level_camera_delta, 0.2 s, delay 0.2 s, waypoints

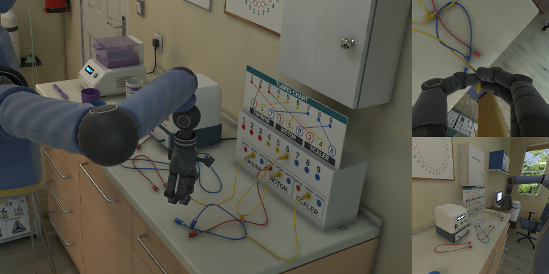R -20 881 1399, 0 100 0, -40 0 -92, 0, tips 0 -13 159, 15 1 158, -15 12 161. Base. Camera 1909, 2 44 90, 100 -5 0

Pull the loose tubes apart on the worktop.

R499501502500500500500t500514490i500491494m500487493 B500500500
